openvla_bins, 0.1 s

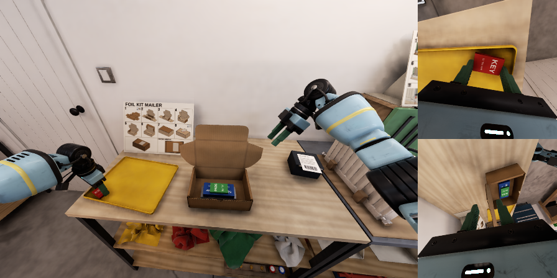R 255 1 551, -51 72 47, -7 51 -86, 40. L -474 223 613, 0 82 58, -88 -27 39, 59. Base. Head 5 35. Camera 1403, 0 -82 -57

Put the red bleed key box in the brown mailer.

128 128 128 128 128 128 93 128 122 124 128 128 128 113 128 128 128 128 128
